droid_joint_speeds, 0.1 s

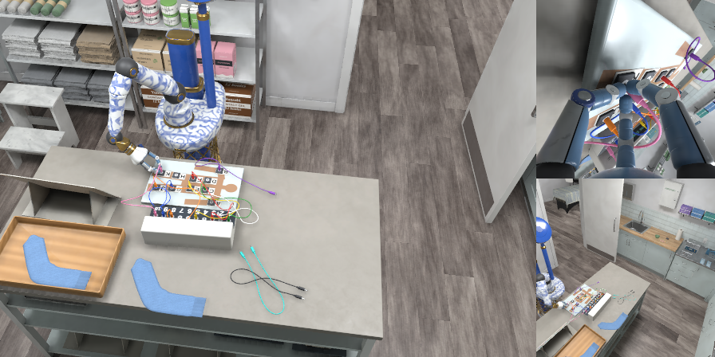R joints 39 34 7 123 46 57 -150, 403 -25 44, 10 72 -69, 13 67 73, 5, tips 0 -8 146, 10 3 147, -11 6 146. Torso joints 526. Base. Camera 1869 645 1796, -64 -6 -76, -11 99 1

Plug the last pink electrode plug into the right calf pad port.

[0.00, -0.01, 0.00, 0.01, 0.00, -0.01, -0.01, 0.99, 0.000, 0.016, 0.007, 0.038, 0.020, 0.007, 0.000, 0.000, 0.000, 0.001, 0.000, 0.000, 0.00]
